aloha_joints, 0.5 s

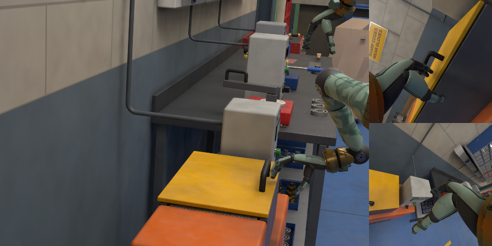R joints 141 -7 70 46 115 85 -130, 447 26 1283, -1 0 -100, 100 0 -1, 81, tips 13 -10 103, 18 89 104, 3 90 105. L joints 99 -13 33 104 -106 -100 158, 376 156 941, 18 54 -82, -68 -54 -50, 59, tips 13 -4 105, 19 -75 106, 4 -76 105. Torso joints 770. Camera -689 1159 1459, 82 -52 -25, -52 -85 7
[1.736, -0.230, 0.581, 1.817, -1.846, -1.741, 2.750, 0.73, 0.013, -0.004, 0.105, 0.019, -0.075, 0.106, 0.004, -0.076, 0.105, 2.463, -0.125, 1.230, 0.805, 2.005, 1.485, -2.273, 1.00, 0.013, -0.010, 0.103, 0.018, 0.089, 0.104, 0.003, 0.090, 0.105, 0.770]

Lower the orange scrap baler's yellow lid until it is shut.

[2.193, 0.038, 0.903, 2.101, -1.588, -1.648, 2.463, 1.00, 0.013, 0.010, 0.103, 0.018, -0.090, 0.104, 0.004, -0.090, 0.105, 2.473, -0.119, 1.232, 0.825, 2.006, 1.484, -2.261, 1.00, 0.013, -0.010, 0.103, 0.018, 0.089, 0.104, 0.003, 0.090, 0.105, 0.770]
